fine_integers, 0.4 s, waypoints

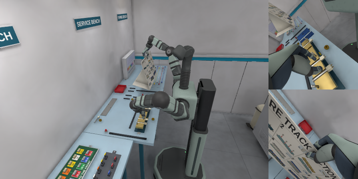R 411 -478 390, -24 0 -97, 97 0 -24, 0, tips 13 32 104, 17 42 105, 4 43 105, -10 41 102. L 325 142 110, -18 0 -98, -2 100 0, 12, tips 12 -22 105, 12 -56 105, 5 -37 62, -9 -34 55. Base. Camera 132 1016 842, 25 -84 -48, -97 -25 -6
41148,-47772,38990,-20981,-20887,2596,0,1253,3187,10409,1744,4154,10503,375,4257,10503,-1001,4131,10219,32468,14232,11038,266,-29589,-18,1218,1245,-2189,10496,1241,-5644,10497,529,-3690,6217,-852,-3360,5508,0,0,0

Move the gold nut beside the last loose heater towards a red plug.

42316,-48483,38359,-20894,-20816,2655,0,1438,5793,9111,1580,2241,9426,387,4008,10385,-910,3632,9925,33364,13677,10793,264,-29497,-89,1192,1231,-2209,10494,1223,-5617,10489,520,-3703,6241,-851,-3365,5479,5492,-3086,-30
